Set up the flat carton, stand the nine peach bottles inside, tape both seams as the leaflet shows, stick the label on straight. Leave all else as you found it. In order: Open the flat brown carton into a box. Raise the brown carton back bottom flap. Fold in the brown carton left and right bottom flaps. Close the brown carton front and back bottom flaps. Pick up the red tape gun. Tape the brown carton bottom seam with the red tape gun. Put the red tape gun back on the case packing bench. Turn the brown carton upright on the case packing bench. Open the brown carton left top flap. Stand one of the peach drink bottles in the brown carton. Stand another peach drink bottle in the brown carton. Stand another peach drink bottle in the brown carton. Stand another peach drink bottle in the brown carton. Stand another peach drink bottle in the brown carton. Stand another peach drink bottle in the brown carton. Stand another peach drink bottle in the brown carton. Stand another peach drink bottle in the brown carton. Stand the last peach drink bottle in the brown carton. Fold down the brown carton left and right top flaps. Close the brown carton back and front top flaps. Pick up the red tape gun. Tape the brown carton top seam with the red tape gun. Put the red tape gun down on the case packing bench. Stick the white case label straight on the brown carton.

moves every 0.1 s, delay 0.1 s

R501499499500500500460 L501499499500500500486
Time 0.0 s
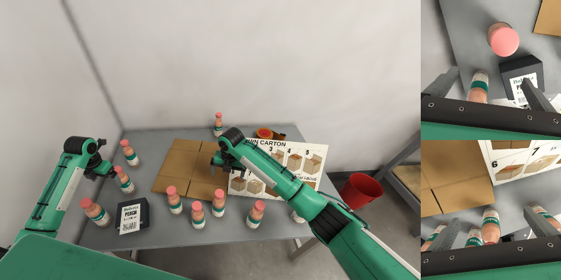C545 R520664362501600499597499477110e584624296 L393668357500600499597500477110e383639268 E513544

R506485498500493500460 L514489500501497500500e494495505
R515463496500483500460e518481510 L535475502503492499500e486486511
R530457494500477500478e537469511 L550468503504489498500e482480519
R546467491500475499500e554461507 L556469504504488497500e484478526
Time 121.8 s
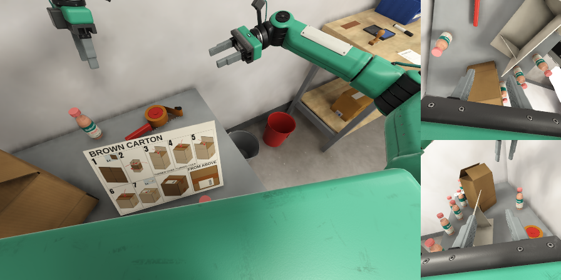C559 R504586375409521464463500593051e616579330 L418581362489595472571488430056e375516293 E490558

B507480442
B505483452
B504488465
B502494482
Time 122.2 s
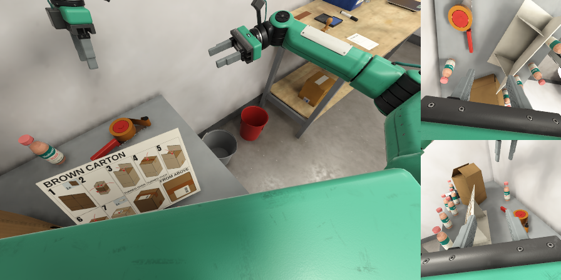C559 R504586375409521464463500593051e617579329 L417580362488595472571488430056e375516294 E490558

hold
hold
hold
hold
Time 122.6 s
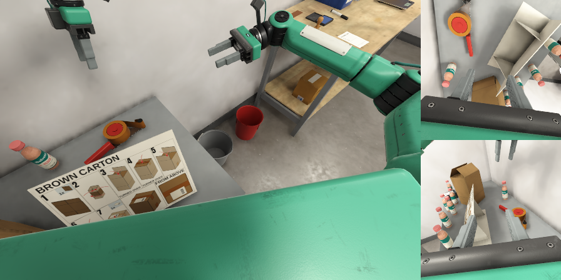C559 R504585375409521464463500593051e620579329 L417581362489595472571488430056e378517297 E490558

hold
hold
hold
hold
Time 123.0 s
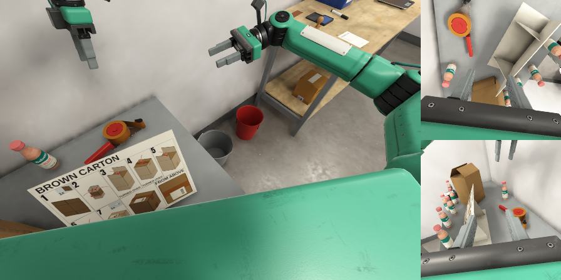C559 R504586375409521464463500593051e620579328 L417580362488595472571488430056e377517297 E490558

E504499
E524495
E555488
E588481
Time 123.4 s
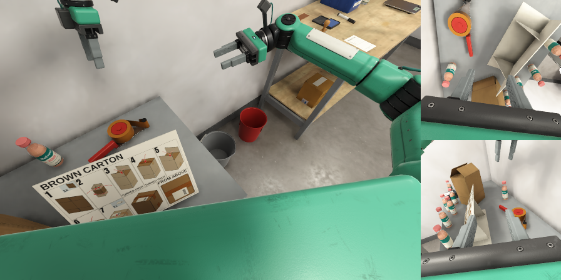C558 R511586374407521469468500595051e625579322 L424581366487595473567488426056e381517303 E493558

E610476
E616475
E603478
E574485
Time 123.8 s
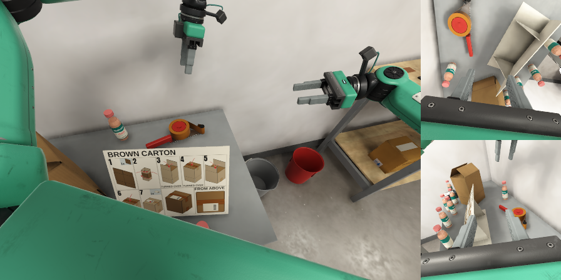C552 R572587354403521513513500599051e650581257 L490582386476595482527488405056e423518348 E520552

hold
hold
hold
hold
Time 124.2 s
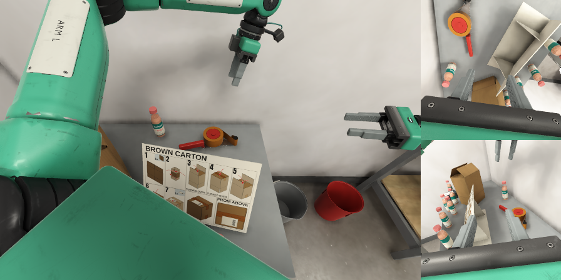C550 R593588338407521531532500595051e652581228 L519583385473595486509488401056e446519361 E530550

hold
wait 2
R500499502 L481517506501498503500
R501499504e497505507 L463535513501496507500
Re497506506 L455542517501496508500
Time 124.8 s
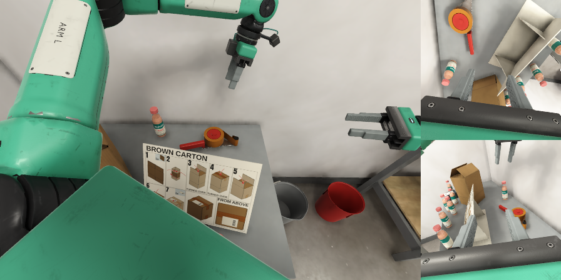C550 R594588339407521532532500595051e651581228 L515588387470594487511489401056e445520362 E531550

L455542516502496508500
L457541515502496508500e488518505
L460542514502496508500e493518505
L465546512503496508500e498521506
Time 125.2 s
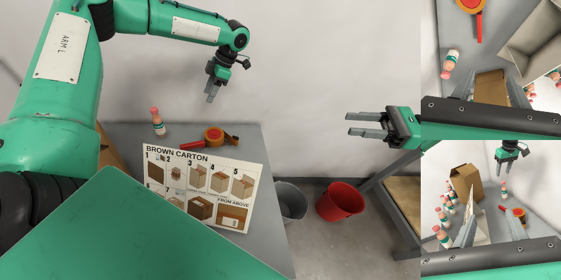C550 R594588339408521532532500595051e651583228 L496607394459590486518493402056e438528364 E531550

L470550510503496508500e498532508
L478554508502496507500
L485557505502497505500e507540508
L492559501502499503500e509543507
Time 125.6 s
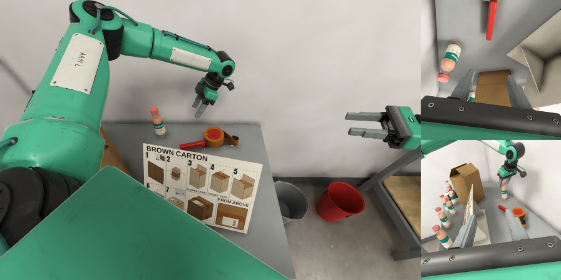C550 R594588339408521532533500595051e651583228 L484630398450586486524498403056e436540367 E531550

L497560499e513539505
Re499501502 L500559499500500500500e514544503
L500555499e512545501
L499534499
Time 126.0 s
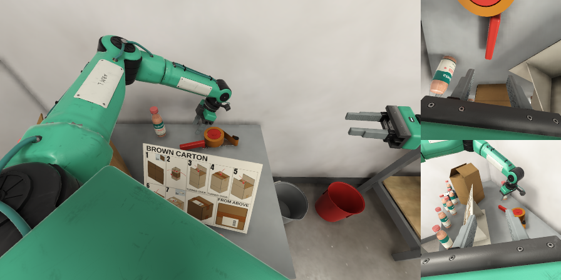C550 R594588339408521532533500595051e651583228 L483657399448584486525499403056e440558369 E531550

L500510499
hold
hold
hold
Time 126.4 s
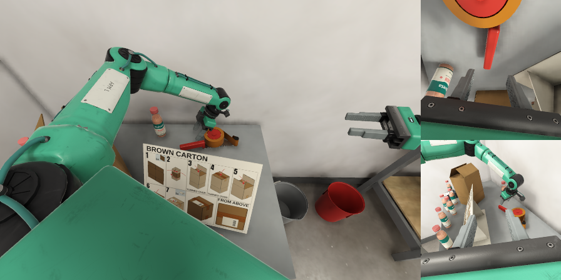C550 R594588339408521532533500595051e651583228 L483663398448585487525500403056e442565369 E531550

hold
R500499499 L500498499
hold
R500499498
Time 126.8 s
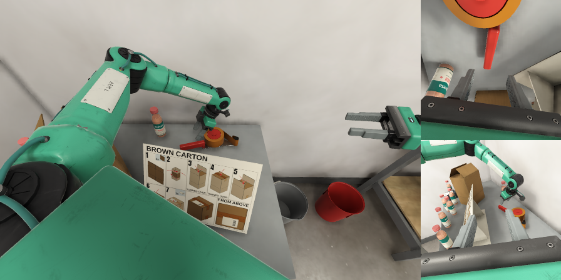C550 R594588339408521532533500595051e651583228 L483663398449585487525500403056e442565369 E531550

L499498499
R500499499
L500499499
L499506500
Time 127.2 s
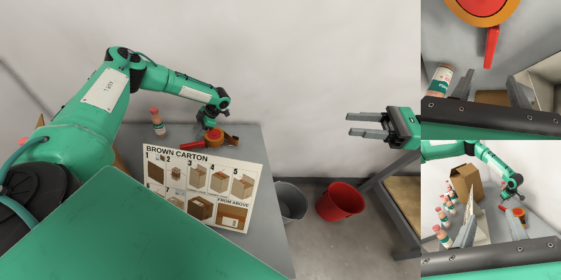C550 R595588339408521532533500595051e651583228 L483663398449585487525500403056e442565369 E531550

L497517502500499500500
L495526503
L495528503501499500500
L496531502e513520498
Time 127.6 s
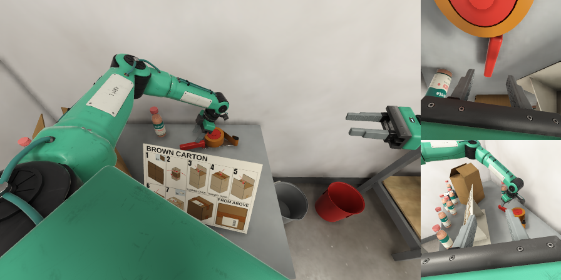C550 R595588339408521532533500595051e651583228 L481671400449585486526500403056e443570369 E531550

L498536500e517523497
L499535499e517525496
L499527499e513521496
L499516499
